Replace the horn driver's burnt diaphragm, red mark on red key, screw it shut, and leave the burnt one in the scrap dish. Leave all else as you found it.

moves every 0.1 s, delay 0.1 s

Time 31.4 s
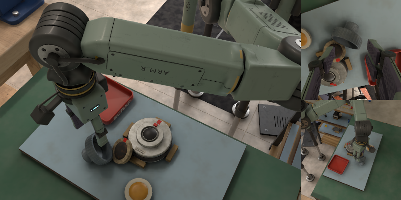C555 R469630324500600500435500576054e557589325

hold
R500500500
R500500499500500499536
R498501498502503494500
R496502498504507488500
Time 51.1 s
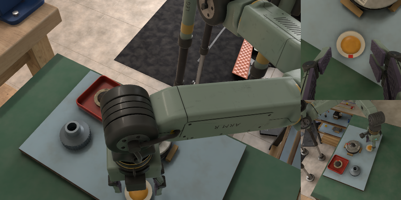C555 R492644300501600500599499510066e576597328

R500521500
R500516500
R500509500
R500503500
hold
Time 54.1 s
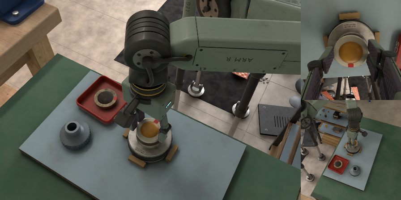C555 R498638330500600500416501554055e587585337

hold
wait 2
R500501500
R499503499
R499504499
R499504500
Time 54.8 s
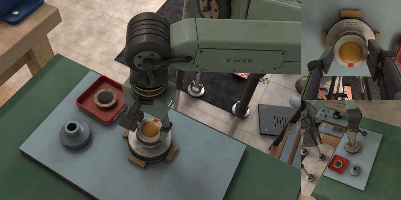C555 R498639330500600500413500550055e588585337

R500504500
R500504500
R500504500
R500504500
R501503500
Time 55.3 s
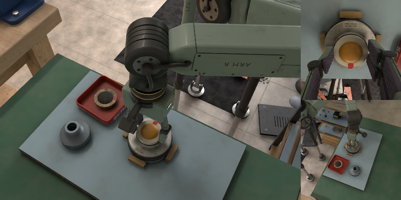C555 R498641330500600500413500550055e588586337

hold
R500501500
hold
hold
R500501500499500500529
hold
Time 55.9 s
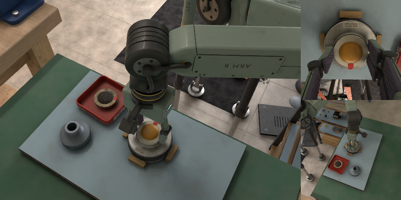C555 R498642330500600501413500550055e588586337

hold
hold
hold
hold
hold
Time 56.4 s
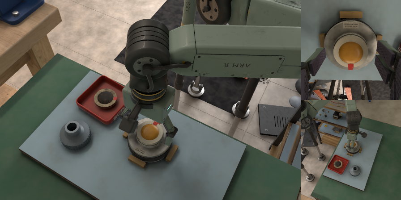C555 R498642330500600500413500550085e588586337

hold
R500497500
R500493500
R495490500500498500500
R485490501500494500500
R471492503500488500500e471498486
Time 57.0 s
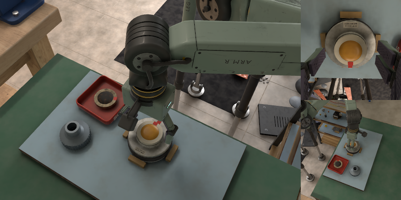C555 R497640330500600500413500549085e587585337

R457496504500483500500e457502480
R448499505500479500500e449499481
R445500506500478500500e444503482
R444500506500478501500e444503486
R445501505500478501500e446498493
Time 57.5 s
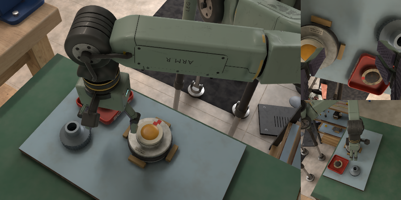C555 R475637332501600500402501519085e564584329

R453503505500481501500
R466506504499486501500e468502498
R481506501499492501500e482507497
Re493507497
R499501500
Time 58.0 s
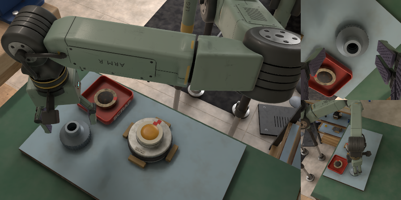C555 R454639334501600500401501490085e543585326

hold
hold
R500509500
R500518500
R501525500
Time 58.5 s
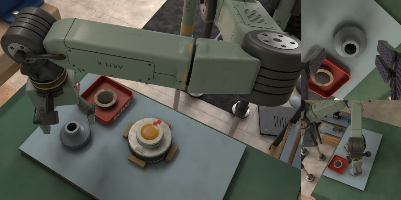C555 R454641334500600500401500490085e543586326

R501526499
R501522500
R500515500
R500507500
R500503500
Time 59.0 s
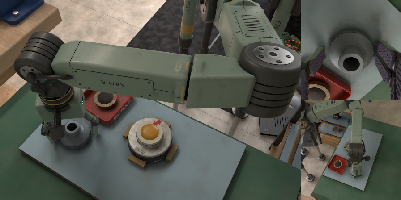C555 R454652334501600500401500490085e544591324

hold
hold
R500500500500500500479
hold
hold
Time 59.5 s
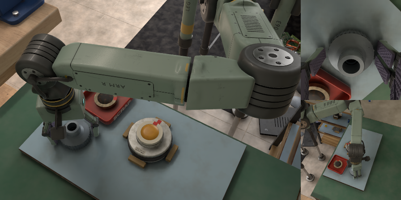C555 R454653334500600500401500490081e544591324

hold
hold
hold
R500499500500500500493
R500494500500500500504
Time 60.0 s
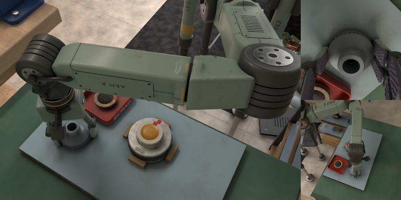C555 R454653334500600500401500490069e544591324

R500488500
R500484500
R500480500
R503476499500498500500
R508473499500496500500
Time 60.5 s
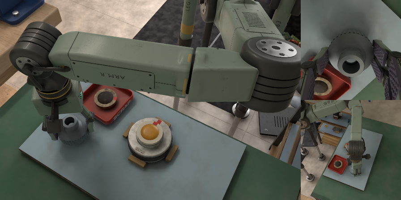C555 R454646334500600500401500490069e544588325

R523474498500491500500
R538480497500486500500
R548489495501482500500e547496507
R551496495501480499500e548513503
R553500495501480499500e549514506
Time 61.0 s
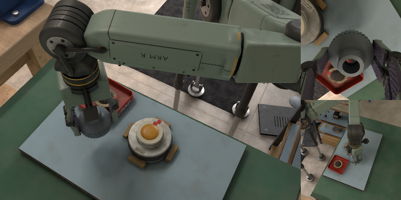C555 R471635332500600500406499467069e559582328

R551501495500481499500e549505513
R546501496500482499500e545501516
R539501497500485499500
R528503497501489499500
R517504498501493500500
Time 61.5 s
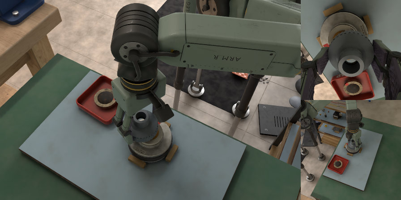C555 R495636330500600499421500439069e583586334

R507504499
hold
R500500500
hold
R500500500
R500502501
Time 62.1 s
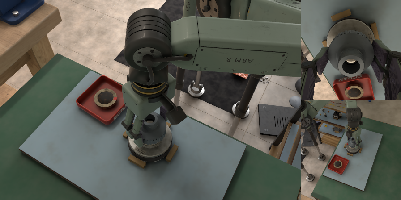C555 R498637330500600500423500436069e588587336

R500504501
R500505501
R499506501
R500506501
R500506500
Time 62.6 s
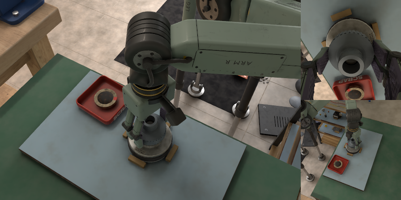C555 R498639330500600500423500436069e588587336

R500505499
R500505500
R500505500
R500505500
R500504500
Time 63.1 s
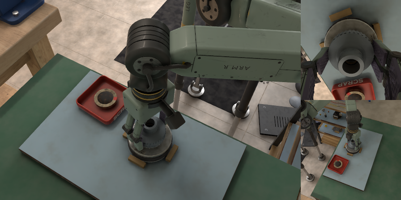C555 R498642330500600500423500436069e588589336

hold
hold
R500500501500512500500
R500500501500525500500
R500500501500538500500
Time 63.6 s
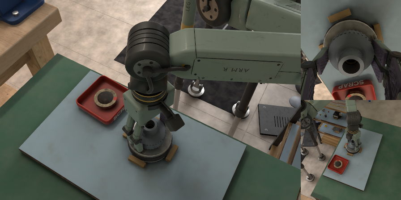C555 R498643330500600500419500441069e588590335

R500500501500546500500e498522492
R500500501500551500500e498517494
R501500500500553499500e500503499
R501500500500553499500
R501500500500553499500e500497501
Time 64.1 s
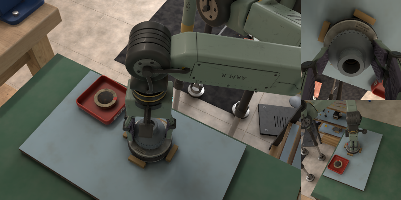C555 R498643330500600500402500518069e587596333

R500500500500552499500
R500500500500552499500e499497500
R501500500500552499500e499496501
R501500500499551499500
R500500500499551499500e499501499
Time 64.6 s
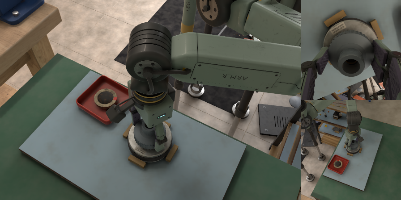C555 R498643330500600501459499591069e588596333

R500500500499551499500e499500499
R500500500499552499500e500495501
R500500500499553500500e500497501
R500500500500552500500e500500500
R500500500500552500500e500498501
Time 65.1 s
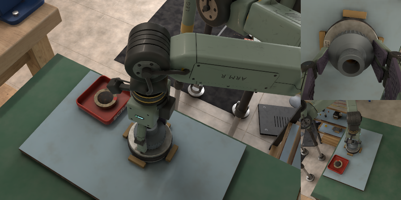C555 R498643330500600500550499587069e587596333

R500500500500553500500
R500500500500552500500e500503499
R500500500500551500500e500499500
R500500500500553500500e499499500
R500500500500552500500e500497501
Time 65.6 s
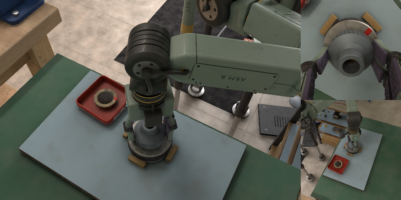C555 R498644330500600500600500509069e587597333

R500500500500553500500
R500500500499551500500e500501500
R499500500499548500500e499496501
R500500500500531499500
R500500500500512499500
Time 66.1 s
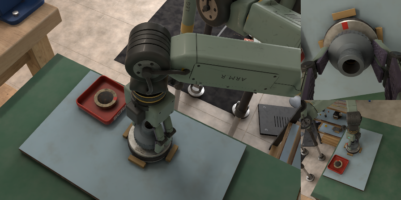C555 R498644330500600500567500426069e587597333

hold
hold
R500501500499500500510
hold
hold
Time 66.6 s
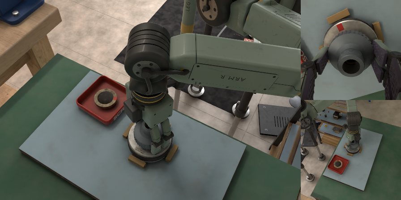C555 R498644330500600500559500419072e587597333

hold
R500499500500496500500
R500499500500478500500
R501499500500458500500
R501499500500448500500e503477509
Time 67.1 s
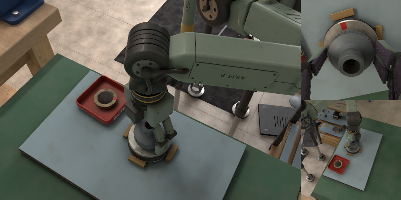C555 R498644330500600500575500434079e587596333

R500499500500447501500
R500500500500446501500
R500500500500446500500e500492503
R500500500500445500500
R500500500500446501500e501502500
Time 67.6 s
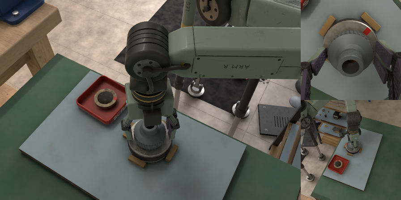C555 R498643330501600500597499525079e588586337

R500500500500446501500e501500501
R500500500500446501500e500505498
R500500500500446500500e500497501
R500500500500447500500e500502499
R500500500500446500500e500500500
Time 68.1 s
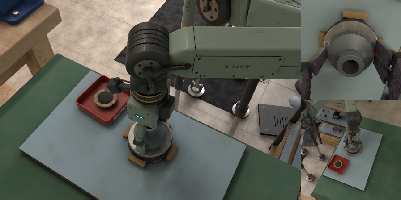C555 R498643330500600500532500595079e588586337

R500500500500445500500e500504498
R500500500500445500500e500498501
R500500500500446500500e500503499
R500500500499446500500e500498501
R500500500499446500500e500501499
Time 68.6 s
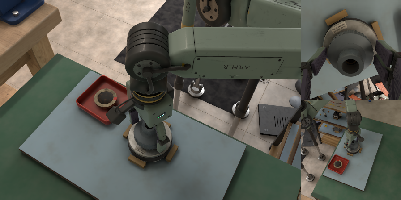C555 R498643330500600500437500578079e588586337

R500500500500447500500e501497501
R500500500500447501500e501503499
R500500500500447501500e501499501
R500500500500446500500e500504498
R500500500500446500500e499497501
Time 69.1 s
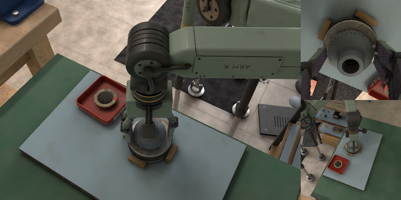C555 R498643330500600500400500492079e588586337

R500500500500448500500e500505498
R500499500500468500500e500509496
R500500500
hold
R500500500500500500500
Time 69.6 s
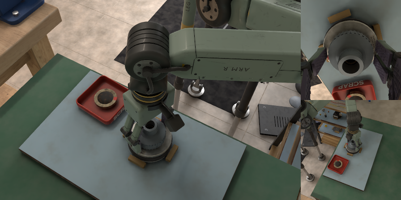C555 R498643330500600500422500437079e588588336

hold
hold
R500500501500501500475
hold
R500500500500500500500
hold
